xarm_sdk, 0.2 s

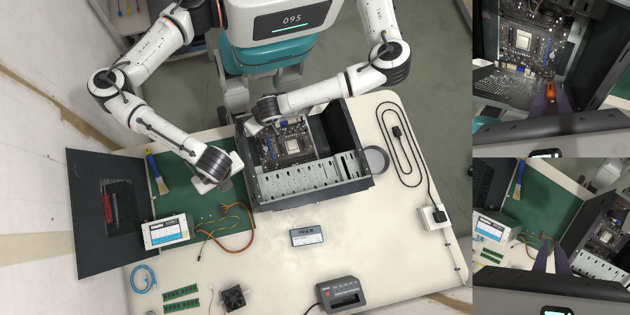R 484 -281 982, 0 0 -100, -34 94 0, 16. L 300 -106 850, -17 1 -99, 42 -91 -8, 20. Base. Camera 609 -260 1802, -22 5 -97, 25 97 -1
right.set_servo_cartesian([484.4, -281.2, 982.4, 180.0, 0.1, -160.3])
right.set_gripper_position(104)
left.set_servo_cartesian([299.6, -106.1, 850.1, -175.6, 8.6, 25.4])
left.set_gripper_position(134)
base.move(0.0, 0.0, 0.0)

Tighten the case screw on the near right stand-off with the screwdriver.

right.set_servo_cartesian([484.5, -281.2, 982.2, 179.9, 0.1, -160.3])
left.set_servo_cartesian([297.5, -105.5, 848.2, -176.2, 8.1, 25.2])
left.set_gripper_position(0)
base.move(0.0, -0.1, 0.0)
